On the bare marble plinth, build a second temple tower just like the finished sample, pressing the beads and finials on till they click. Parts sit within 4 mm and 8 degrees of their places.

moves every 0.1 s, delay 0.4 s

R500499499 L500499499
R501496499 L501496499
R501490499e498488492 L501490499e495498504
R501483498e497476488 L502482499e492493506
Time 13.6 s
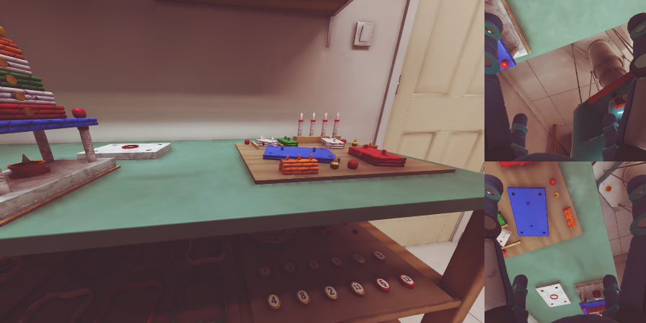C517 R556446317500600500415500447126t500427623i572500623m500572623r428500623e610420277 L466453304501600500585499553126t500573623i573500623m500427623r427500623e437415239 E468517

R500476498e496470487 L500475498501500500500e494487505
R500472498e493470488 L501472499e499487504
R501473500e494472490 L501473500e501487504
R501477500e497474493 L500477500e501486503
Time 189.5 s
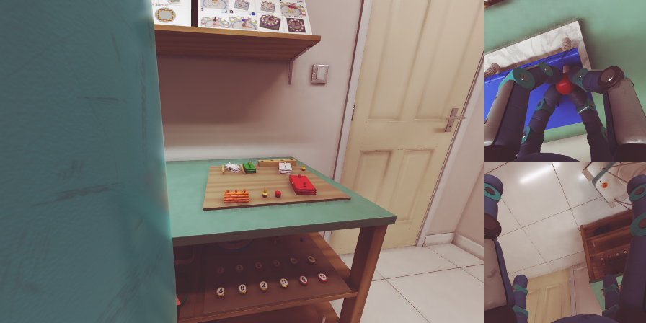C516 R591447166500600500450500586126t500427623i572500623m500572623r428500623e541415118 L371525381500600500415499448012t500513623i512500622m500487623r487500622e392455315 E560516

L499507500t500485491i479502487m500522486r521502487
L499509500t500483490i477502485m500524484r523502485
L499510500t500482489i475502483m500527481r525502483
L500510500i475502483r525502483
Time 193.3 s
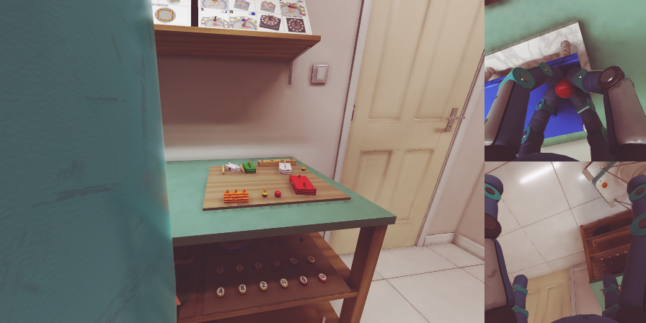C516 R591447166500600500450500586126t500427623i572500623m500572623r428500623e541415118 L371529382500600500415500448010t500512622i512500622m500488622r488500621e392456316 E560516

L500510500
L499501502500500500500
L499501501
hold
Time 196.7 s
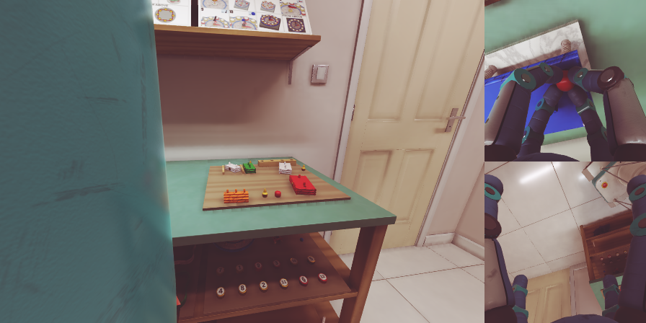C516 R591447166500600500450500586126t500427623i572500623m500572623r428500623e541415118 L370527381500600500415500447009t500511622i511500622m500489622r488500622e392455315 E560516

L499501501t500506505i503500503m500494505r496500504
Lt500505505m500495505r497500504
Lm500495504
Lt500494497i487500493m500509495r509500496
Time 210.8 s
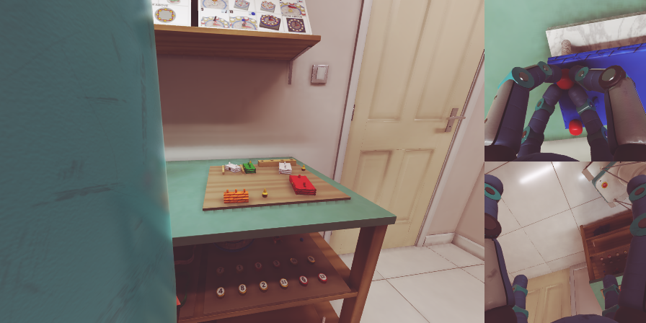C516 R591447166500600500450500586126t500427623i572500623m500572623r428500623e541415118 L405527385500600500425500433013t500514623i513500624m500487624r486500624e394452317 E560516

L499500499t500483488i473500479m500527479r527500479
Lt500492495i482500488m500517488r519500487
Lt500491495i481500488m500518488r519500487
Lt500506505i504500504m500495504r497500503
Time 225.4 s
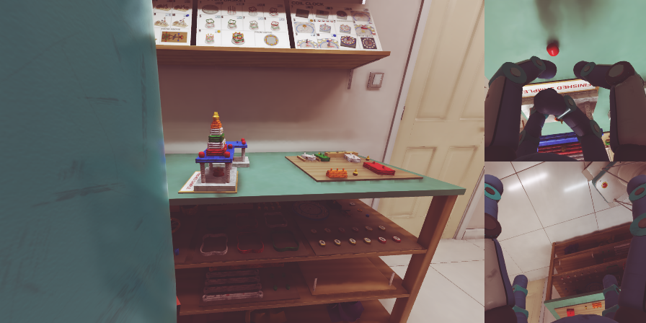C516 R591447166500600500450500586126t500427623i572500623m500572623r428500623e541415118 L417534391531594511439511579026t500520623i520500623m500480623r518500585e392459318 E560516

L505518493508512495500r500500498e497511497
L504515494507510496500e499506500
L503509497
Lr500500498
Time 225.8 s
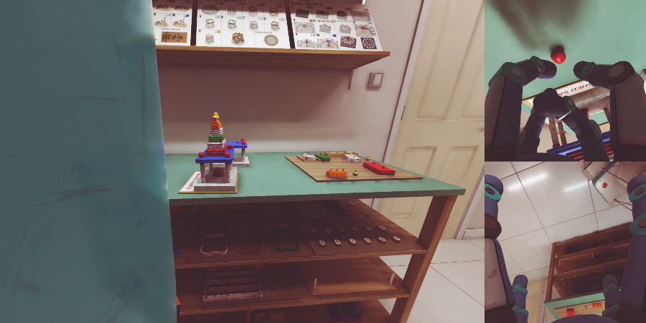C516 R591447166500600500450500586126t500427623i572500623m500572623r428500623e541415118 L420543388542589515457504590026t500520623i520500623m500480623r518500583e390465315 E560516

L500499500500500500500
hold
Li498500500r499500498
Li494500498
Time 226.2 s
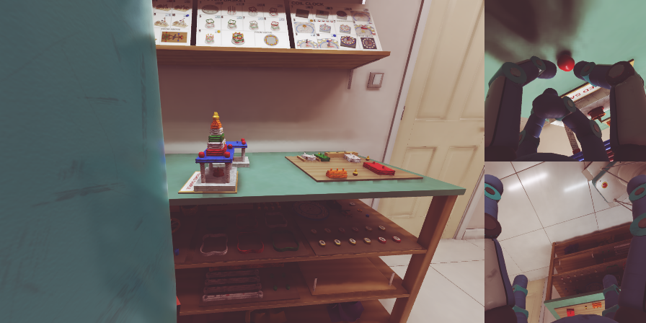C516 R591447166500600500450500586126t500427623i572500623m500572623r428500623e541415118 L421548387547587517466500594026t500520623i520500623m500480623r518500582e389467315 E560516

hold
Li494500498
Li495500498
Li495500497
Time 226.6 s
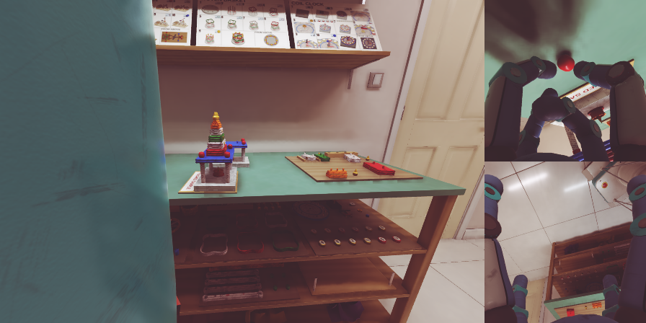C516 R591447166500600500450500586126t500427623i572500623m500572623r428500623e541415118 L421548387547587517466500594026t500520623i519500623m500480623r517500579e389467315 E560516

Li495500497
Li495500497
Li495500497
Li495500497
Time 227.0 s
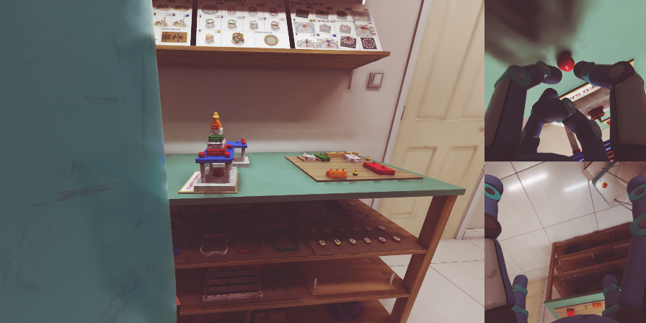C516 R591447166500600500450500586126t500427623i572500623m500572623r428500623e541415118 L421548387546587517466500594026t500520623i512500620m500480623r517500579e389467315 E560516

Li495500497
Li495500497
Li495500497
Li495500497
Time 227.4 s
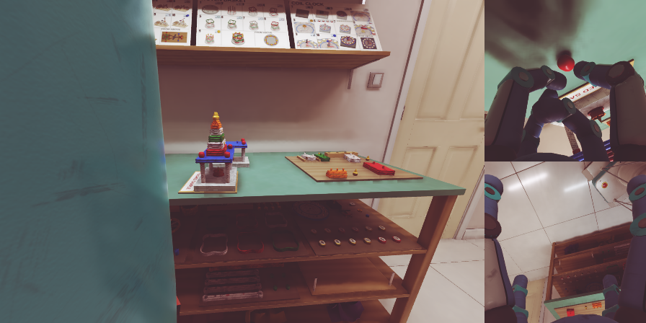C516 R591447166500600500450500586126t500427623i572500623m500572623r428500623e541415118 L421548387546587517466500594026t500520623i506500617m500480623r517500579e389467315 E560516

L501501500i495500497
L502503501i496500496
L503504501i496500496
L503504501i496500496
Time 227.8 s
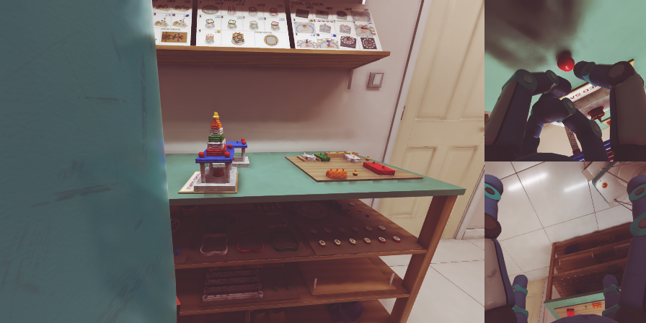C516 R591447166500600500450500586126t500427623i572500623m500572623r428500623e541415118 L421548387546587517466500594026t500520623i501500613m500480623r517500579e389467315 E560516

L503504501500501499500i496500496
L503504501i496500496
L503503501i496500496
L503503500i496500496
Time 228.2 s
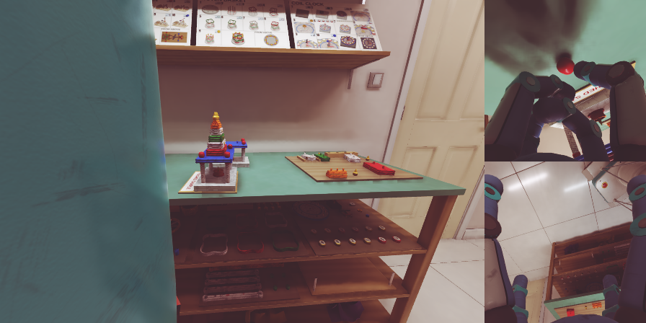C516 R591447166500600500450500586126t500427623i572500623m500572623r428500623e541415118 L422549387547587517466500594026t500520623i497500610m500480623r517500579e390468316 E560516

L503504500i496500496
L503504501i496500496
L502504502i496500496
L502504501i497500496
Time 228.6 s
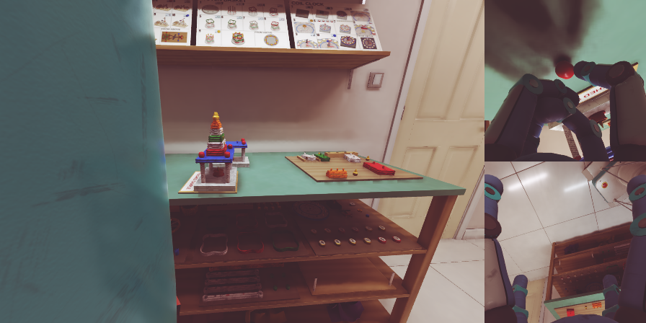C516 R591447166500600500450500586126t500427623i572500623m500572623r428500623e541415118 L424552388547587516467500594026t500520623i492500605m500480623r517500579e390469317 E560516

L502504501501500500500i497500496
L502504501i497500496
L501504500
L501504500
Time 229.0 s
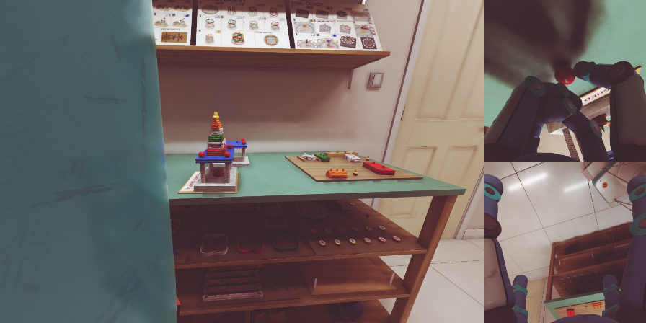C516 R591447166500600500450500586126t500427623i572500623m500572623r428500623e541415118 L425554388547587516467501594026t500520623i490500602m500480623r517500579e391471318 E560516

L501504501i497500497
L500499499
hold
L500499500
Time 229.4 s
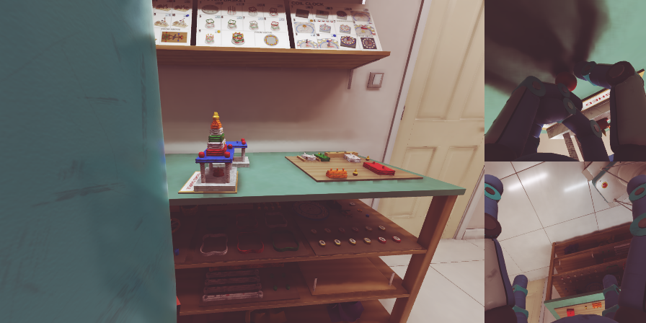C516 R591447166500600500450500586126t500427623i572500623m500572623r428500623e541415118 L426556389547586517467500594026t500519623i489500602m500480623r517500578e391472319 E560516

hold
hold
hold
hold
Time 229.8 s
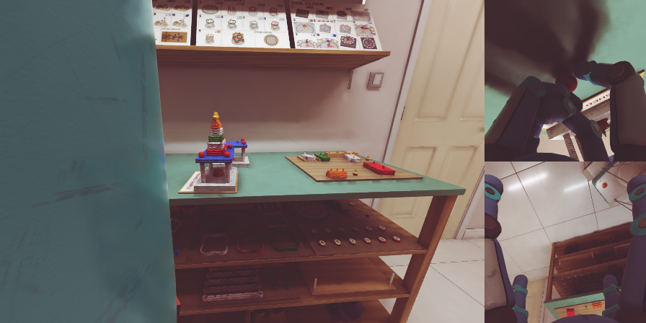C516 R591447166500600500450500586126t500427623i572500623m500572623r428500623e541415118 L426556388547586517467500594027t500520623i489500602m500480623r517500578e391472318 E560516

L500498500
hold
hold
hold
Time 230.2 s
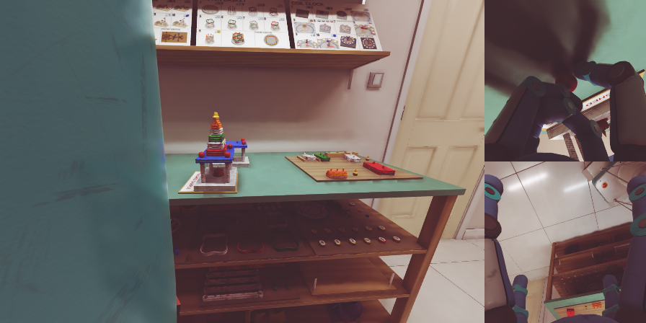C516 R591447166500600500450500586126t500427623i572500623m500572623r428500623e541415118 L426556388547586517467500594027t500520623i489500602m500480623r517500578e391472319 E560516

Lt500498502m500502501
Lt500497501m500503500
Lt500496501m500504500
Lt500494499m500505499
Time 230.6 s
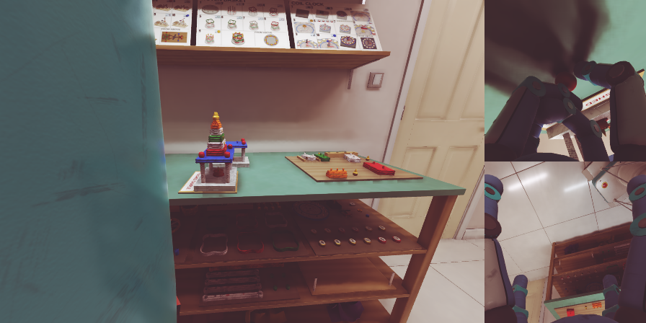C516 R591447166500600500450500586126t500427623i572500623m500572623r428500623e541415118 L426556388547586517467500594027t500520623i489500602m500480623r517500578e391472319 E560516

Lt500494499m500505499
Lt500492497m500505498
Lt500492497m500505498
Lt500492497m500506498
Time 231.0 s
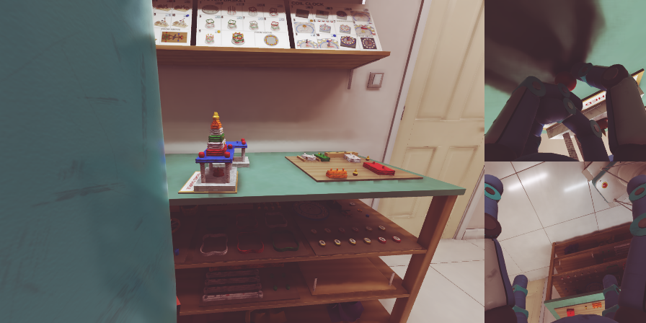C516 R591447166500600500450500586126t500427623i572500623m500572623r428500623e541415118 L426555388547586517467500594019t500516625i489500602m500483623r517500578e391472319 E560516

Lm500506497
Lm500507497
Lt500495498
hold
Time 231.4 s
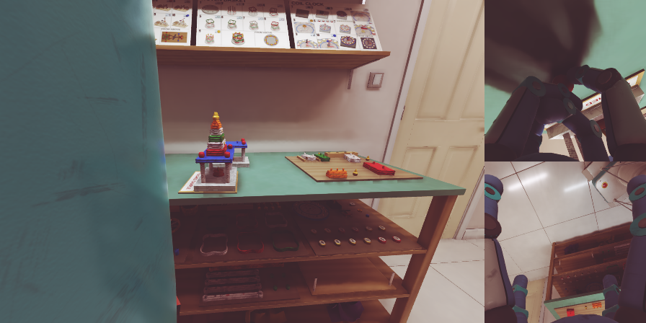C516 R591447166500600500450500586126t500427623i572500623m500572623r428500623e541415118 L426556388547586517467500594013t500511623i489500602m500484623r517500578e391472319 E560516

L499498500
L497493501
L495489501499500502500
L492490502497499508500
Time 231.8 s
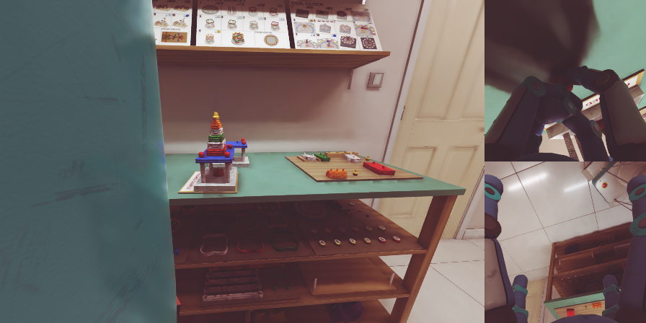C516 R591447166500600500450500586126t500427623i572500623m500572623r428500623e541415118 L426556388547586517467500594013t500511624i489500602m500484623r517500578e391472319 E560516

L490493503495500514500
L491496503494500517500
L491498503493500517500
L491499503493500518500
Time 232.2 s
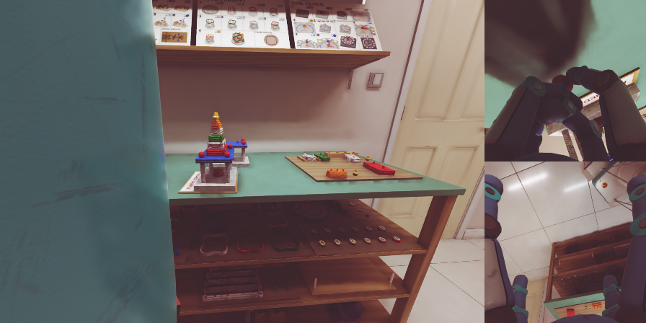C516 R591447166500600500450500586126t500427623i572500623m500572623r428500623e541415118 L423552389543589516466500594013t500511624i489500602m500484623r517500578e392468319 E560516

L491499503494500518500
L491499503494500518500
L491499503494500518500
L491499503493500518500
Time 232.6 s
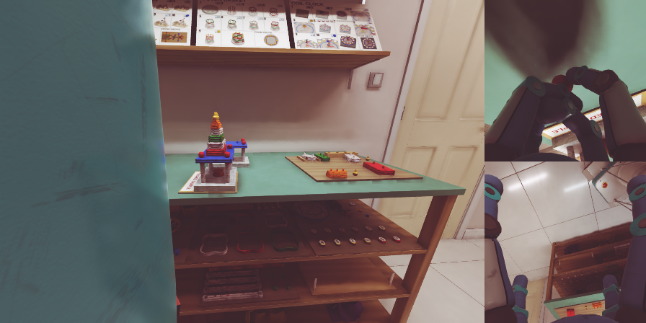C516 R591447166500600500450500586126t500427623i572500623m500572623r428500623e541415118 L419552390523597508466500594013t500510624i489500602m500484623r517500578e397461326 E560516

L490498504493500518500
L491498504494500518500
L491499503494500518500
L491500503494500518500
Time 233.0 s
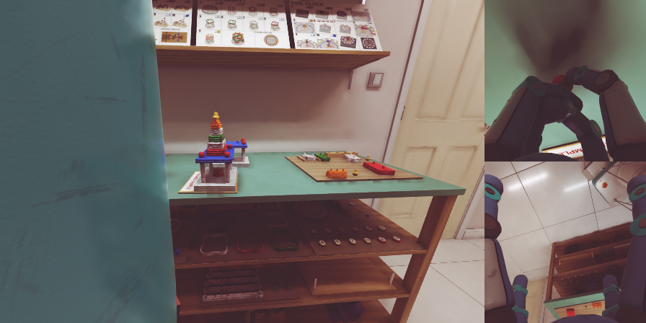C516 R591447166500600500450500586126t500427623i572500623m500572623r428500623e541415118 L415552391493600497466500594013t500510624i489500602m500484623r517500578e407455336 E560516

L491500503494500518500
L491499503494500518500
L491499503493500518500
L490500503493500518500e523515516
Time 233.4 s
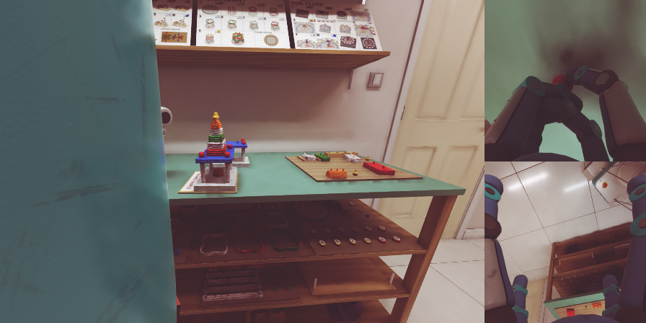C516 R591447166500600500450500586126t500427623i572500623m500572623r428500623e541415118 L411551393470595489466500594013t500510624i489500602m500484623r517500578e414456342 E560516

L491500503494500518500e522518515
L490501503494500518500e522519512
L492502504494501517500e522523512
L490506503495501513500
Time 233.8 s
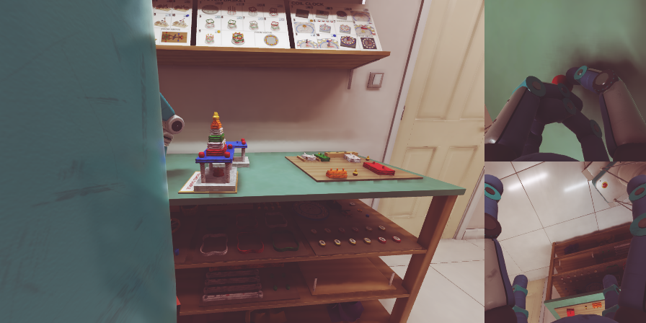C516 R591447166500600500450500586126t500427623i572500623m500572623r428500623e541415118 L406551394444580479466500594013t500510624i489500602m500484623r517500578e426461351 E560516

L491509502497500508500
L494505501
L498501500
hold
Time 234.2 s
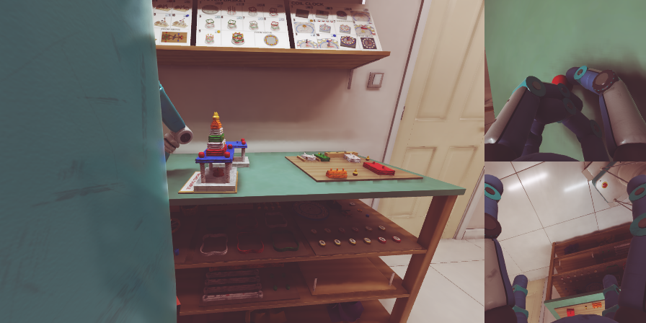C516 R591447166500600500450500586126t500427623i572500623m500572623r428500623e541415118 L402552395428564474466500594013t500510624i489500602m500484623r517500578e433468355 E560516

hold
hold
L500501500
L500502500
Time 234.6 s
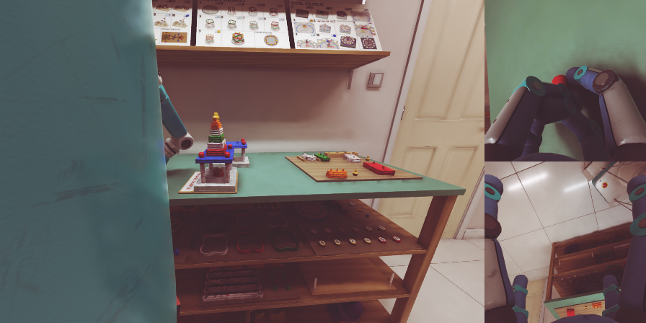C516 R591447166500600500450500586126t500427623i572500623m500572623r428500623e541415118 L400554395425560473466500594013t500510624i489500602m500484623r517500578e436474357 E560516

L500503500
L500502500
L500501500
L500501500
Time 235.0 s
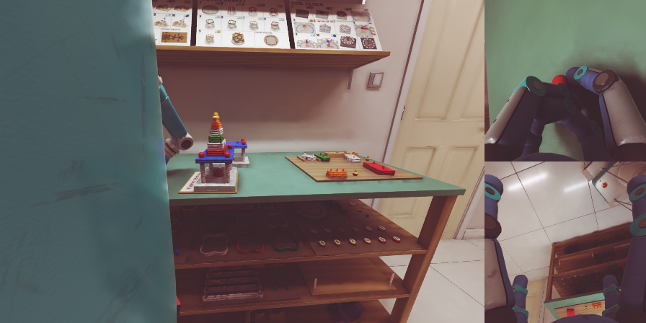C516 R591447166500600500450500586126t500427623i572500623m500572623r428500623e541415118 L400555395425560473466500594013t500510624i489500602m500484623r517500578e437474357 E560516

L499502499
L500499500
hold
Lt500496498
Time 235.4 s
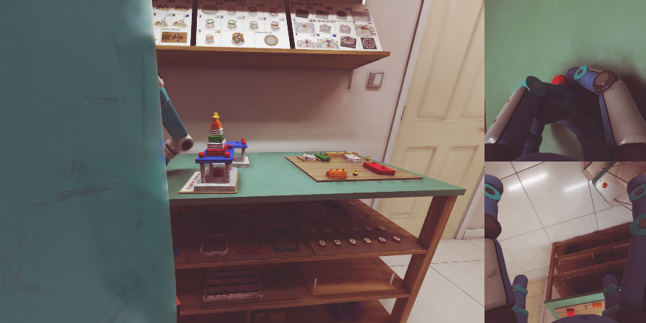C516 R591447166500600500450500586126t500427623i572500623m500572623r428500623e541415118 L400556396425560473466500594013t500510624i489500602m500484623r517500578e437475357 E560516

hold
hold
hold
L499499499t500503500m500498500
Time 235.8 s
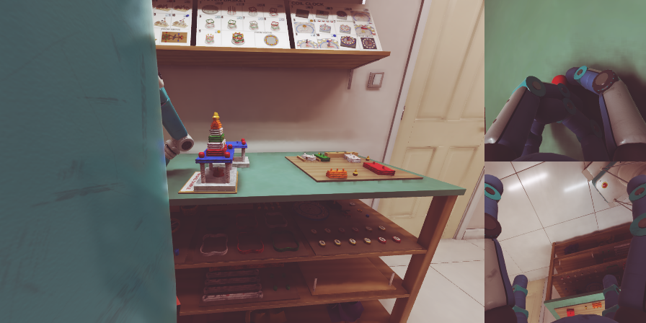C516 R591447166500600500450500586126t500427623i572500623m500572623r428500623e541415118 L400556396425560473466500594013t500510624i489500602m500484623r517500578e437475357 E560516

Lt500504501
Lt500504501m500498500
Lt500504501m500498500
Lt500504501m500498500
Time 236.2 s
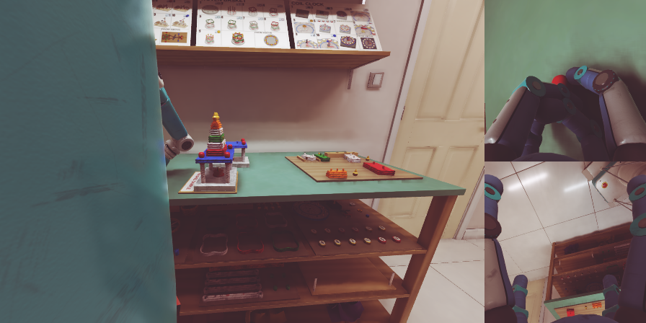C516 R591447166500600500450500586126t500427623i572500623m500572623r428500623e541415118 L400556396425560473466500594014t500511624i489500602m500484623r517500578e437475357 E560516

Lt500504501m500498500
Lt500504501m500498500
Lt500504501m500498500
Lt500504501m500498500
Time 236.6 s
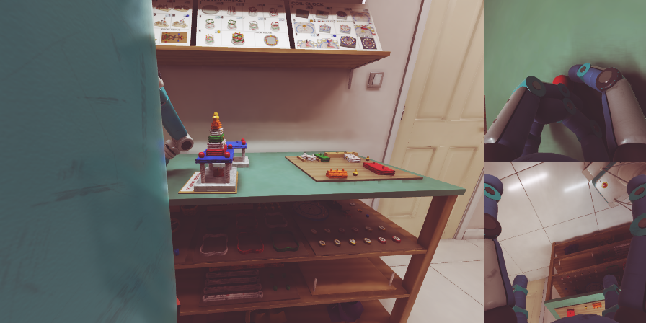C516 R591447166500600500450500586126t500427623i572500623m500572623r428500623e541415118 L400556395425560473466500594020t500515624i489500602m500481623r517500578e437475357 E560516

Lt500504501m500498500
Lt500504500m500497500
Lt500504500
L500499500t500504500m500497500
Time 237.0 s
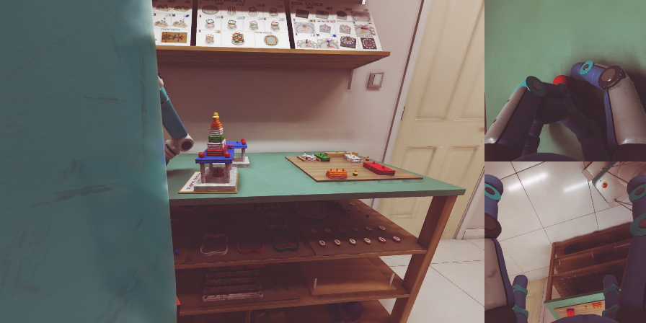C516 R591447166500600500450500586126t500427623i572500623m500572623r428500623e541415118 L400556395425560473466500594024t500517625i489500602m500479623r517500578e437475357 E560516

L504495501t500504500m500497500
L508490503t500504500
L511483504t500504500m500498500
L511480504t500504499
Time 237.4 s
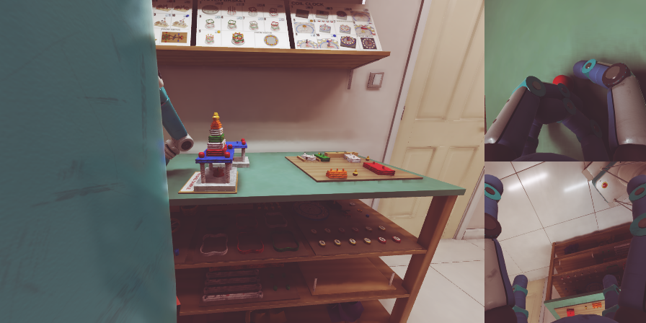C516 R591447166500600500450500586126t500427623i572500623m500572623r428500623e541415118 L400556395425560473466500594030t500520625i489500602m500477623r517500578e437475357 E560516

L507486503t500504499
L503494501t500502499
Lt500500499
hold
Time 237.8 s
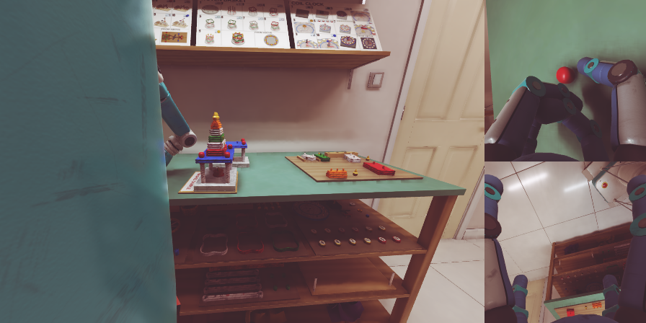C516 R591447166500600500450500586126t500427623i572500623m500572623r428500623e541415118 L404550397425560473466500594038t500525624i489500602m500474623r517500578e437471356 E560516

L499499499501499500500t500494500i513500513m500505500r490500524
L499496499504495500500i530500522m500506500r463500545
L498493500507491499500t500495500i529500519
L497493500510489498500t500497499i515500508m500504498r471500527
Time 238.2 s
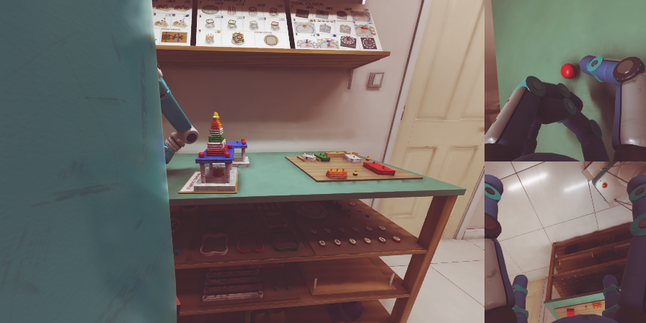C516 R591447166500600500450500586126t500427623i572500623m500572623r428500623e541415118 L405549397425560473466500594039t500527623i489500602m500474623r517500578e437471356 E560516

L497495499511487497500t500498500i507500502m500502500r484500509
L497496498511487496500m500501500
L496496498511487496500
L496496498511486496500
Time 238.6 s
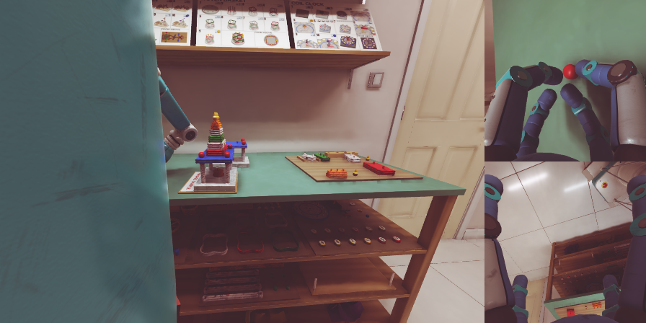C516 R591447166500600500450500586126t500427623i572500623m500572623r428500623e541415118 L404547397429564471456492589028t500521623i516500622m500479623r486500621e435469356 E560516

L497497499510487495500
L497497499510487494500
L497496498511487494500
L496496498511487493500
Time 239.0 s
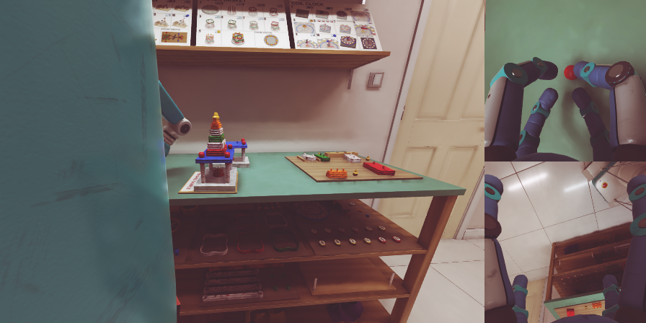C516 R591447166500600500450500586126t500427623i572500623m500572623r428500623e541415118 L403546396439573469438481576026t500520623i519500623m500480623r481500623e431466354 E560516

L496496498510488492500
L496496498510488492500
L496496498510488492500
L496496498510489491500
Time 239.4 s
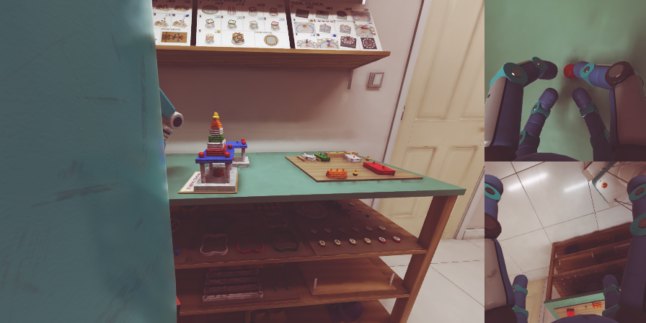C516 R591447166500600500450500586126t500427623i572500623m500572623r428500623e541415118 L402545396452583471423476559026t500520623i519500623m500480623r481500623e425462351 E560516

L496496498510489491500
L496496498510489491500
L497497498510490490500
L496497498510490489500
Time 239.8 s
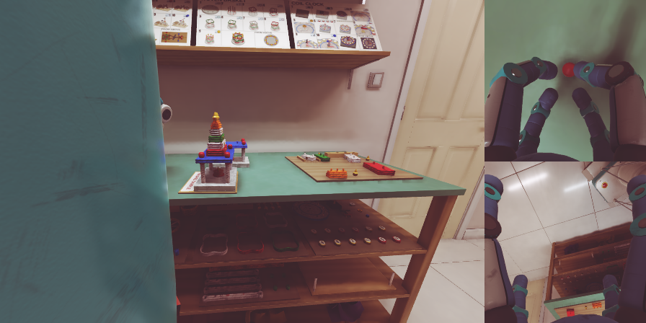C516 R591447166500600500450500586126t500427623i572500623m500572623r428500623e541415118 L401544396468592477411479541026t500520623i519500623m500480623r481500623e419457346 E560516

L496496498510490489500e483492482
L496496498510491489500
L497497497510492489500
L497498498506495493500
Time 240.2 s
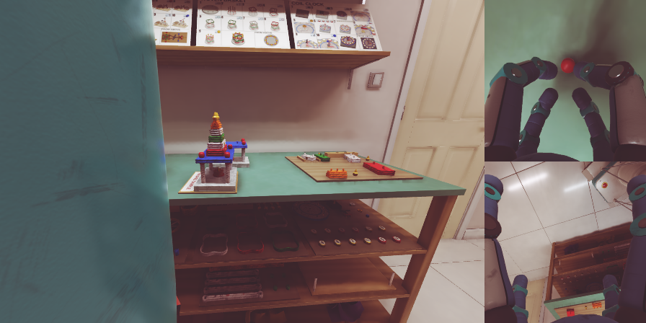C516 R591447166500600500450500586126t500427623i572500623m500572623r428500623e541415118 L400543395485598488404488524026t500520623i519500623m500480623r481500623e413453340 E560516

hold
hold
L501499500500500500500
L500498500
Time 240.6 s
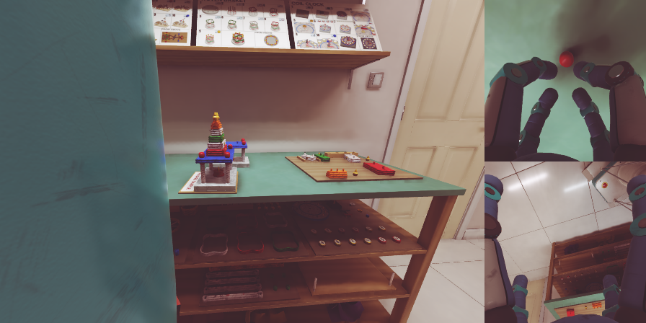C516 R591447166500600500450500586126t500427623i572500623m500572623r428500623e541415118 L399542394499600500401499513026t500520623i519500623m500480623r481500623e407451334 E560516

hold
hold
L500508500
L500516500
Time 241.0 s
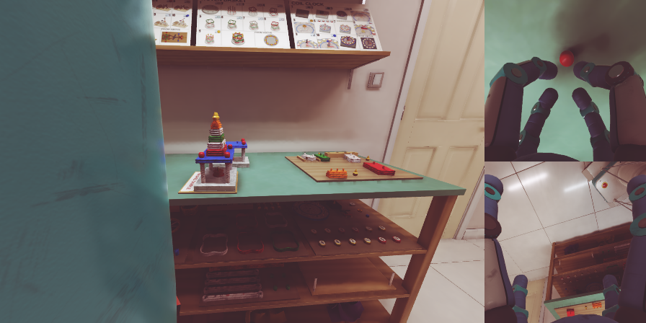C516 R591447166500600500450500586126t500427623i572500623m500572623r428500623e541415118 L399542394500600500401500512026t500520623i519500623m500480623r481500623e407451334 E560516

L500521500
L499522500500500499500
L499518500
L500512500
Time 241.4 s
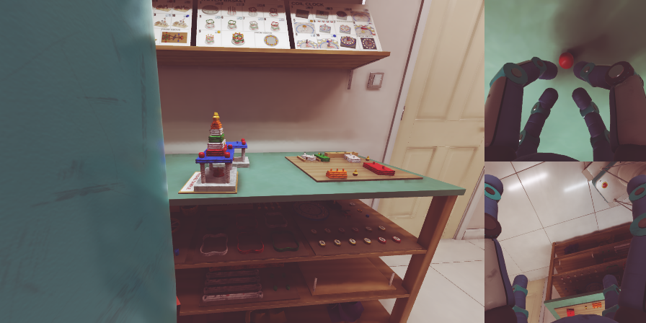C516 R591447166500600500450500586126t500427623i572500623m500572623r428500623e541415118 L399546395500600500401500512026t500520623i519500623m500480623r481500623e408452336 E560516

L500506500
hold
hold
hold
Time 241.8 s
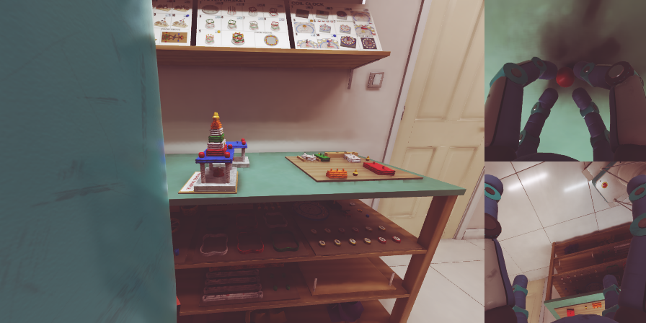C516 R591447166500600500450500586126t500427623i572500623m500572623r428500623e541415118 L399554395501600500401501512026t500520623i519500623m500480623r481500623e412455340 E560516

L500499499t500495500i496500500m500505500r506500500
hold
Lt500495500i495500500m500505500
Lt500495500i495500500m500505500r506500499
Lt500495500i495500500m500505500r506500500
Lt500498499i498500499m500502499r503500499
